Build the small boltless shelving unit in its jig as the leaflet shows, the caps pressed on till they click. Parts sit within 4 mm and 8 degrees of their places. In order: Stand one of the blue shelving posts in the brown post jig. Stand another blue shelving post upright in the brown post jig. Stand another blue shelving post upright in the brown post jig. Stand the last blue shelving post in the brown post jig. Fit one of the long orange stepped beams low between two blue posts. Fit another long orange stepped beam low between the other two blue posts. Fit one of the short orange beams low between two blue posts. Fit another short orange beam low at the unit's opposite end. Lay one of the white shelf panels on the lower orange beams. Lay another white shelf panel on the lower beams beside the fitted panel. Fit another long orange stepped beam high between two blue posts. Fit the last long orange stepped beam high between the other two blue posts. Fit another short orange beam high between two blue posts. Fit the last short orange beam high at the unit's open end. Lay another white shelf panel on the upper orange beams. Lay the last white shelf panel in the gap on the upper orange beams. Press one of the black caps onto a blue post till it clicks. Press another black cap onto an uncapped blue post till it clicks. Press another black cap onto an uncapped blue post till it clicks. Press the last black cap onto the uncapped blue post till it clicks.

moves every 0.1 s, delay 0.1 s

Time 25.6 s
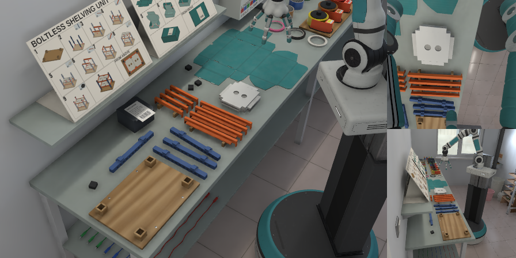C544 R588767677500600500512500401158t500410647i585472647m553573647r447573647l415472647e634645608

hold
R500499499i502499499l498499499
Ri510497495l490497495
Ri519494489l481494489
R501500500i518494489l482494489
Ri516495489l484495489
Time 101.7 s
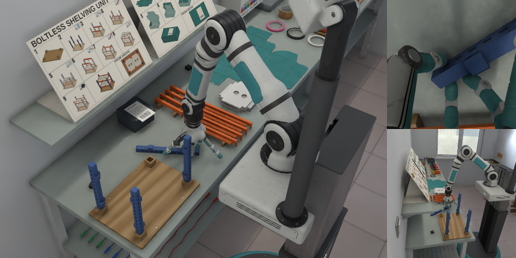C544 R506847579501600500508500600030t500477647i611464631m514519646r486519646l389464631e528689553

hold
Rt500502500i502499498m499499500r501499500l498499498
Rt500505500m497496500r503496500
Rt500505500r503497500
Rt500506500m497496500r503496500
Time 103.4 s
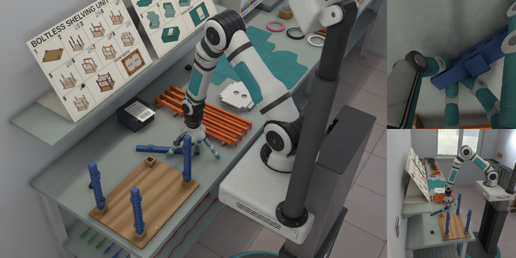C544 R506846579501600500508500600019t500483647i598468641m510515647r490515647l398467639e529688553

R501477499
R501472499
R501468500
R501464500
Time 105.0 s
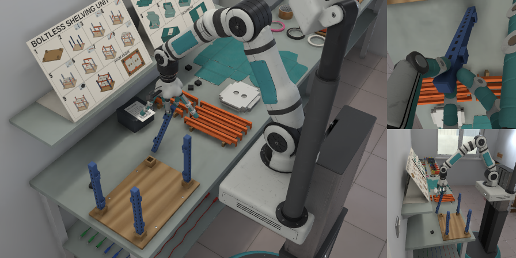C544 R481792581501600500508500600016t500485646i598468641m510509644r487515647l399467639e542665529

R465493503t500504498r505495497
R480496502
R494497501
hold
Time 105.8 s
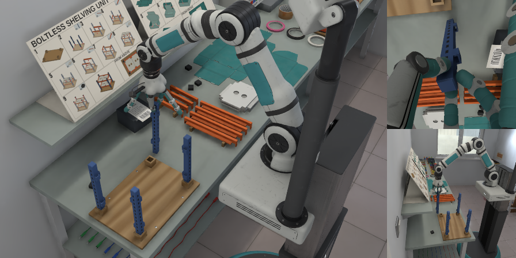C544 R468789582501600500508500600016t500485646i598468641m509511644r488515647l399467639e535669531

R501490499500498500500t500520487m489488491r513483488
R501481498500494500500t500526481i504498497m486484486r517478483l500500499
R501475498500489500500i503499498r517478482l502501502
R500472496499482500500l505502503
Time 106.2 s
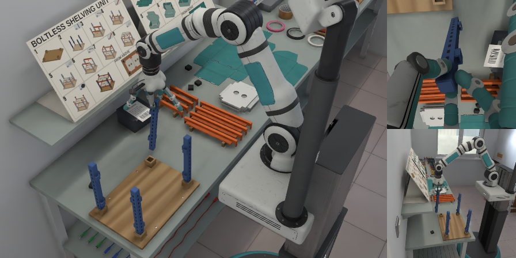C544 R468783581501600500499500600012t500487645i599468641m507508643r489514646l399467639e537666529

R499473494499476500500t500524483i501500499l506502504
R498477493500470500500l504501502
R498481492500467501500l504501502
R498486492500465500500
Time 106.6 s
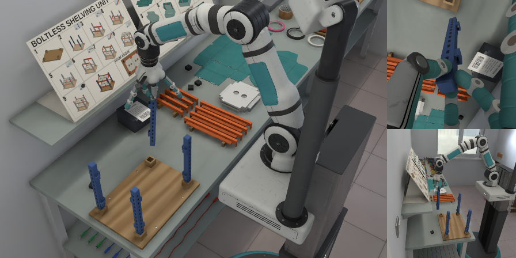C544 R467774579501600500464500593012t500487645i597469642m507508643r489515646l404469642e540664526

R498488492499465500500l504501502
R498490492499465500500
R498490492500465500500
R499491492500465500500m487487487r518478481l503501501
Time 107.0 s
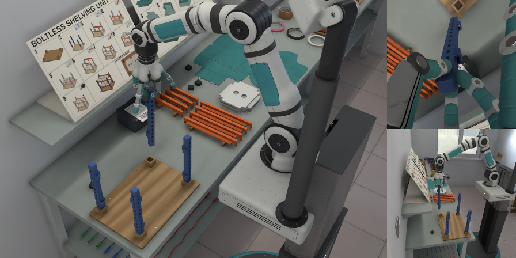C544 R466769575500600500422501563012t500487645i595469643m507508643r489515646l408470644e541663524

R499491492499465500500
R498492492499465500500t499523484
R498493491500465500500
R498493491500465500500
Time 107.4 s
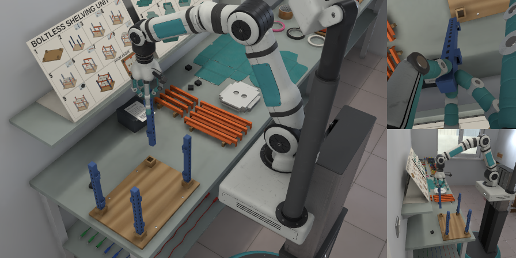C544 R464766571501600500400501509012t500487645i595469643m507508643r489515646l411471645e542662521

R499493491499465500500
R499493492499465500500t499523484m486488488
R499493492499464501500
R498493492499464501500
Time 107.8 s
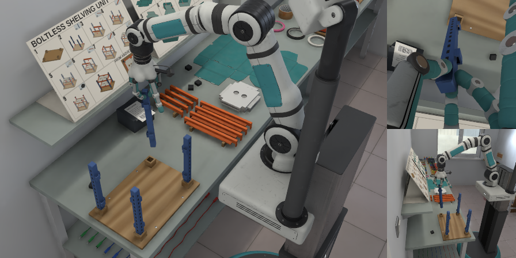C544 R463764568501600499407501464012t500487645i595469643m507508643r489515646l411471645e543661520

R498493492500465500500
R498495492500466500500
R498497493500466500500t499522484m485488487r519477480
R498502494500469501500t499522484
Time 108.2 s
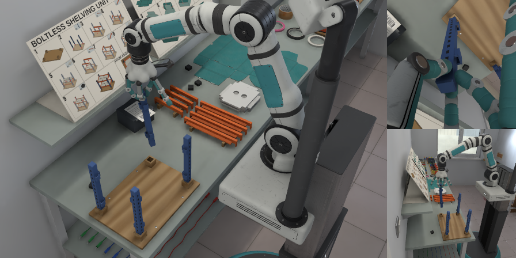C544 R462762564501600499442500419012t500487645i595469643m507508643r489515646l411471645e543661518

R498506495500473501500t499522484
R499512496500480501500t499522485
R499516498500487501500t499522485
R500517499500493500500t499522485r519477479
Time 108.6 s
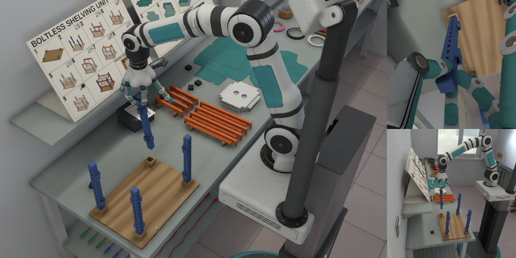C544 R460767562500600500470500405012t500487645i595469643m507508643r489515646l411471645e541661518

R501516500500497500500t499522485
R502514500t499522485
R502511501t499522485
R502508501t499522485r520477479
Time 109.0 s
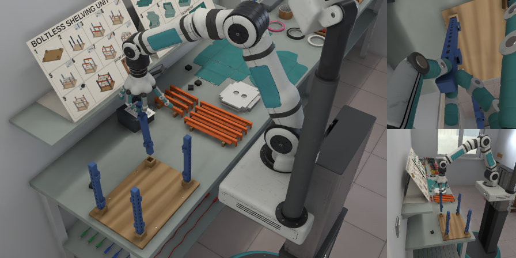C544 R460773562501600499473500404012t500487645i595469643m507508643r489514646l411471645e539663519

R502506500t499522485
R502504500t499522485
Rt498522485
R502500500t498522485m484489487r520477478
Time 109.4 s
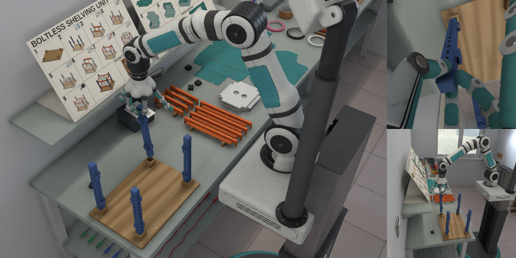C544 R460776562500600500472500404012t500487645i595469643m507508643r489515646l411471645e538663520

Rt498522485
Rt498521486r520476478
Rt498521486
Rt498521486r521476478
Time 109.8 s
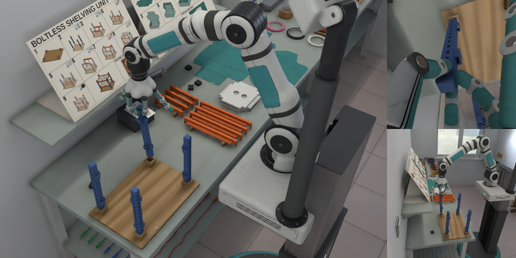C544 R460776562500600500472500404012t500487645i595469643m507508643r489514646l411471645e538663520

R501501500500499500500t498522486
R501503499500498500500t498521485
R501504499t498521485r521476477
R501504499500499501500t498521485
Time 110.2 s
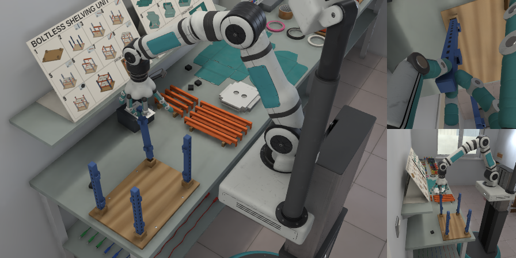C544 R460778562501600500474500403012t500487645i595469643m507508643r489514646l411471645e538664520

R501504499t498521486
R502504500500499500500t498521486
R502504500t498521486
R501504500t498521486
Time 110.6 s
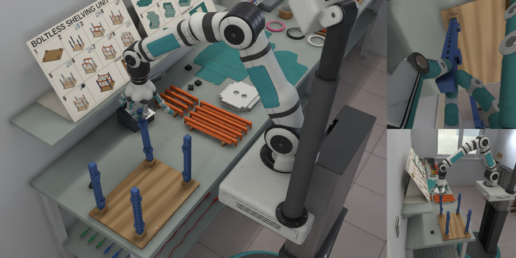C544 R460780562500600500475500403012t500487645i595469643m507508643r490514646l411471645e537664521

R502504500t498521486r522476476
R504504500t498521486
R506503500t498521486
R506502500t498521486
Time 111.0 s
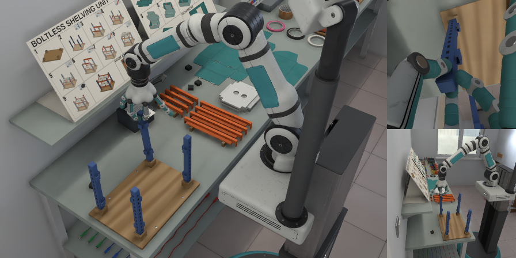C544 R461783562500600500475500403012t500487645i595469643m507508643r490514646l411471645e536664521

R506501500t498521486
R507502500t498521487
R507502500t498521487r522475476
R506501500t498521486
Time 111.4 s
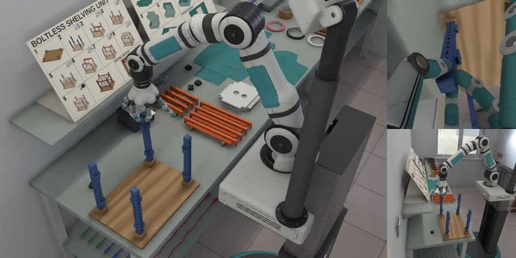C544 R463784561500600500475500403012t500487646i595469643m507508643r490514646l411471645e537664521

R506501500t498521486
R507502500t498521486m484490488
R506503500t498521486
R504503501t498521486
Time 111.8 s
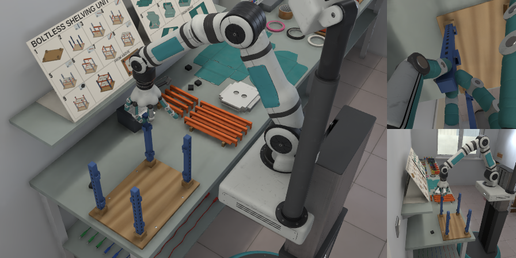C544 R465785561500600500475500403012t500487646i595469643m507508643r490514646l411471645e538664521

R502504501t498521486
R501504500t498521486
R501504500t498521486r522475475
Rt498521486
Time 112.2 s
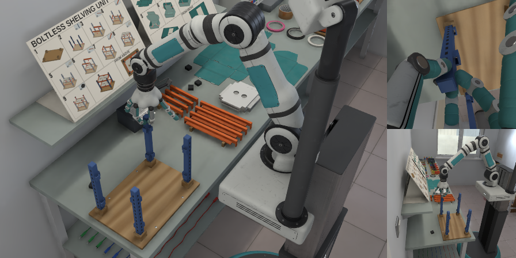C544 R465787562500600500475500403012t500487646i595469643m507508643r490514646l411471645e537664521

Rt498521486
Rt498521486
Rt498521486
R501499500t498521486
Rt498521486m483490488
R502499500t498521486
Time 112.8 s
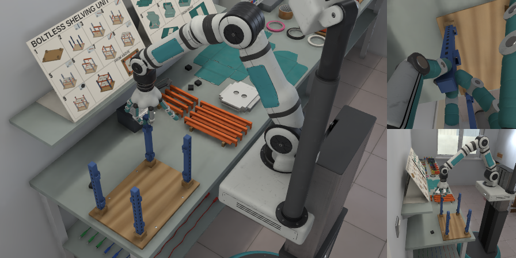C544 R464787562500600500475500403012t500487646i595469643m507508643r490514645l411471645e537664521

Rt498521486
Rt498521486
Rt498521486
Rt498519488m488489489r519478479
Rt499509495i502499499m493496496r510489492
Rt500499500i501500500m499500500r500499500
Rm500501500r500501500
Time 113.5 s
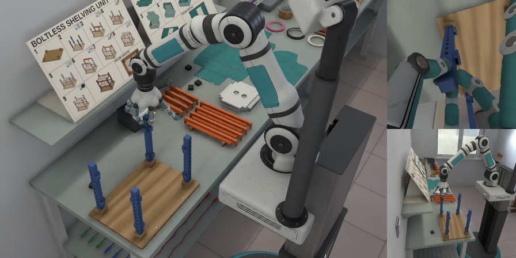C544 R465787562500600500475500403012t500486646i596469643m507508643r490515646l411471645e537664521

Rm500501500r500501500
Rt500500499m500501499r500500499
Rt500497499i504498497m501503500r499501499l496499498
Rt500492500i507498495m504507501r496504500l492498496
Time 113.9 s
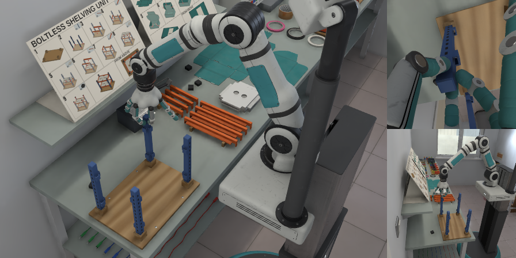C544 R465787562500600500475500403017t500483646i594469644m508510643r488516646l410471645e537664521

Rt500488500i508497494m507511502r494508500l485495491
Rt500492501i513496491m506509503r496506501l484495490
Rm504506502r498503501l486495490
Rt500500501i515495488r500499500l491497493
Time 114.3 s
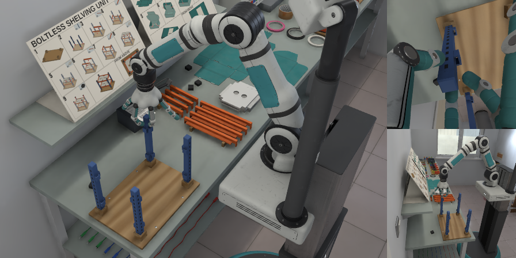C544 R465787562500600500475500403037t500473647i602467638m514519646r484523646l393465635e537664521

Rt500501500i510497491r501498500l495498495
R502497500l497499497
R502495500
R502490500500491500500i502499498
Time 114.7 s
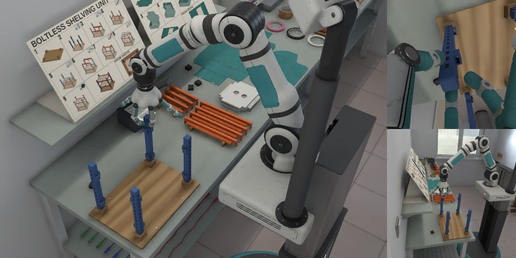C544 R465786561500600500475500403035t500474647i609465633m515520646r485521646l388463630e537664521

R502485500500478500500i502499498l499500499
R501483500500475500500
R502483500500480500500t500501500i505498495
R511486503501490501500t500504500m498497500r502497500
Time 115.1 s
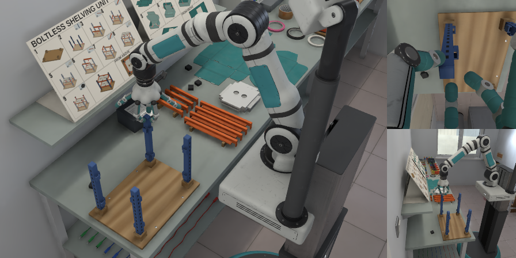C544 R465780561501600500506500400035t500474647i608465633m515520646r485521646l388463629e540662520

R523490507501501503500t500505500m497497500r503497500
R534500513501507503500t500505500i504499496m497497500r503496500
R539511519501510501500t500502499i503499497m499499499r501499499
R539523525501511500500t500508496i501500499m496494497r504494497l503501503
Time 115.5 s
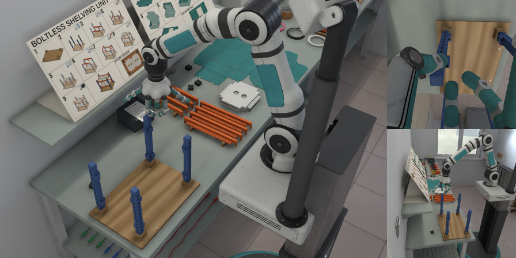C544 R477780567498600502499502400026t500480646i610464632m512517646r487517646l388463629e548659519

R537530528501511499500t500501500i503499497m499499500r501499500l499500500
R537534530502511498500t500504499i503499498m498497499r502497499l501500501
R536536532502511498500t500508496i501500500m496494497r504494497l505502504
R537538532502512499500t500497501m501501501r499501501l501500501
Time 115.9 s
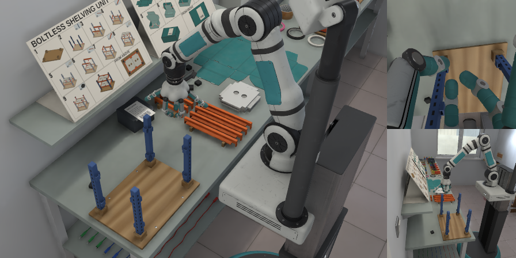C544 R490792578499600503485503401019t500483645i610464632m511515645r489515645l388464630e547661524

R537538532502512499500i502499498l498499498
R537538532503511498500t500493504m503504503
R537538532503511498500
R536538532503511499500l499500499
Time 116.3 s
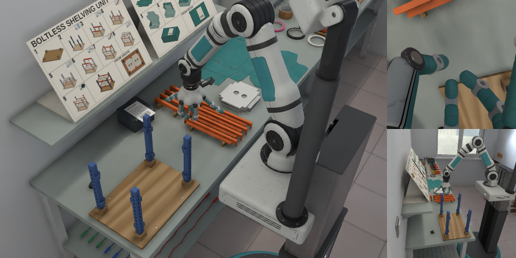C544 R506809592502600506469506405023t500480646i611464631m511516646r488516646l388463630e545667537

R536537533503511499500i502500498
R536537533503511499500
R536537532503512499500
R531532527503510499500i503499497
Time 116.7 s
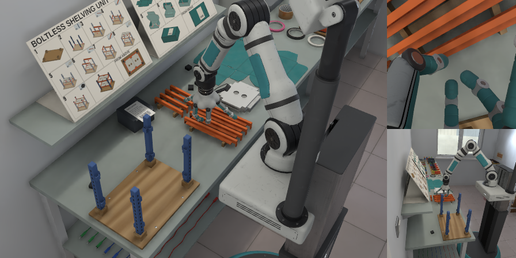C544 R523828608505600508451510413024t500480647i610464632m512516647r488516646l387463629e546679555

R524525521502507499500
R514514512502504499500
hold
R501499500
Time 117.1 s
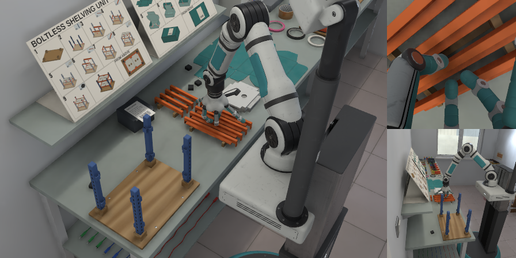C544 R529835614507599510445512417024t500480647i612464630m512516647r488516646l387463629e547685562

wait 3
R500499499
hold
R500499498
hold
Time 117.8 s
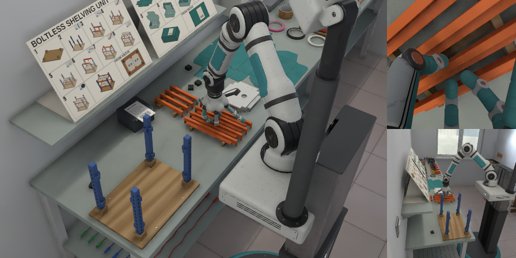C544 R529835614507599510445512417024t500480647i612464630m512516647r488516646l387463629e547684561

hold
R500505500500501500500
R500510500
R500511500
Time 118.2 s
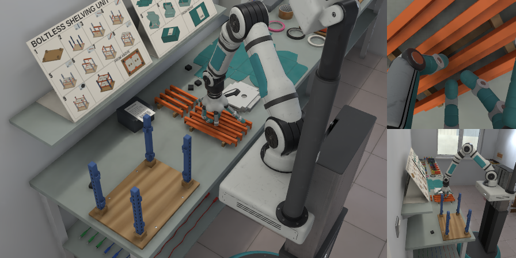C544 R529837614507599510445512418024t500480647i612464630m512516647r488516646l387463629e546686563

R501508500
R501506499
R501504499
hold
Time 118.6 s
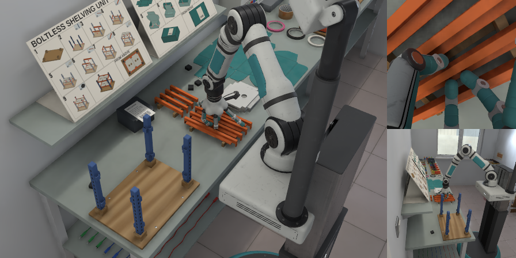C544 R529840614507599510445512418024t500480647i612464630m512516647r488516646l387463629e545688564

hold
Rt500502500i501500499m499499501r501499501
Rt500506500m497497501r502497501
Rm497497500r503497500
Rt500506500m497496500r503496500
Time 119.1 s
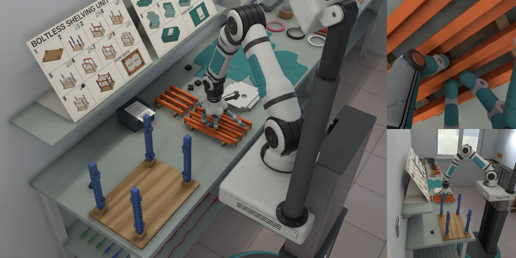C544 R529840614507599510445512418018t500484647i611464631m510514647r489514647l387463629e545688564

Rt500506500i502499498m497496500r503496500
Rt500501499m497496500r503496500
Rt500506497m498496498r502497498l500500501
Rt500518488i499500501m492489491r508489491l504501504
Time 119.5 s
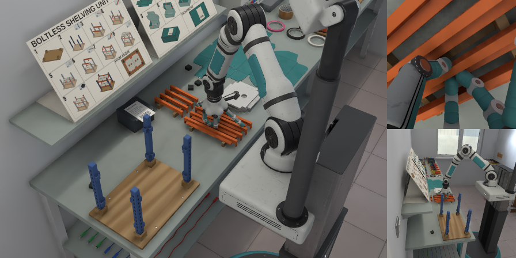C544 R529840614507599510445512418012t500486648i611464631m508511647r492511647l387463629e545688564

Rt500528481i496501504m487482485r513483485l506502505
Rt500529477i493502506m486480482r514481483l507502506
Rt500528479i493502506m487480483r513481484l508503506
Ri494502505l505502504
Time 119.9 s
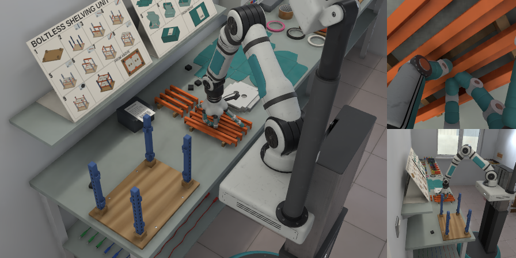C544 R529841614507599510445512418008t500489646i607465634m506510646r494510645l395466636e545688564

Ri495502504m487479483r512480484
R500497499i496502503l500499500
R500495499
R501491499
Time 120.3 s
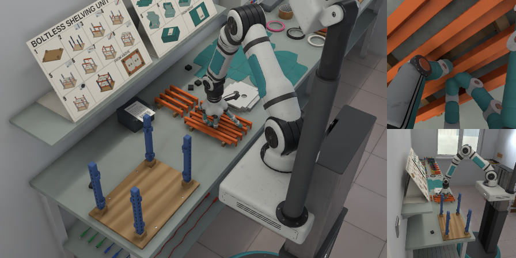C544 R529840614507599510445512418008t500489646i601467639m506510646r494510645l401467640e546688564

R501488499i498500501m488479483l500501500
R501485500i497500502l500501500
R500484500
R500489500i498501501l501500501
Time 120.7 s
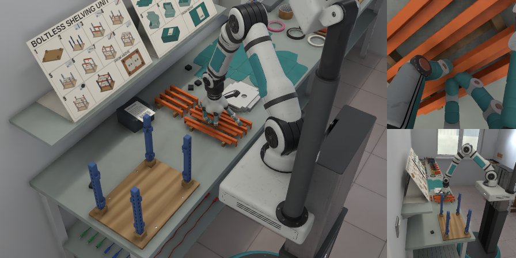C544 R529835614507599510445512418008t500489646i599468641m506510646r494510645l401468640e547684561

Ri501500499l502501501
hold
Ri498501501m488478483r511480484
R501496497500501500500l503501501
